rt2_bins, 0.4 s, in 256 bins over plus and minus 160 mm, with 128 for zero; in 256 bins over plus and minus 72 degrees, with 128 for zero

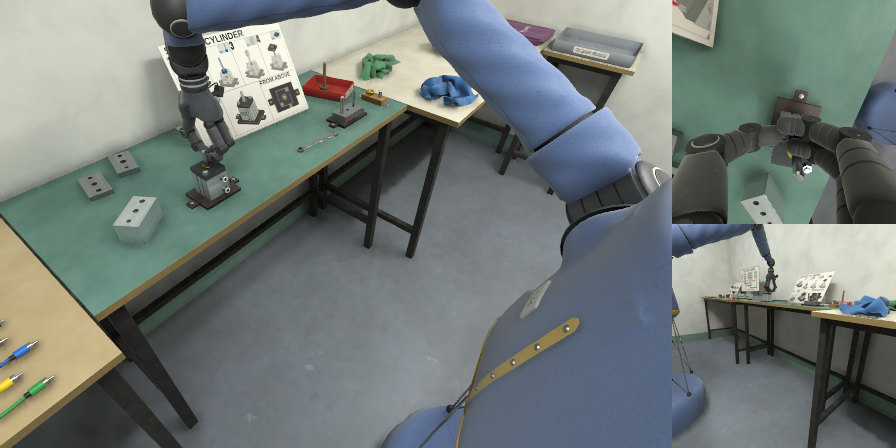R 930 -153 893, 1 0 -100, -100 -2 -1, 0, tips 0 -14 159, 15 1 156, -15 14 161. Base. Camera 276 383 1420, 34 -64 -69, -87 -50 4

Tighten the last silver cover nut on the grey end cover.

0 131 129 130 128 128 175 241 128 119 130 128 134 129 128 137 130 128 128 128
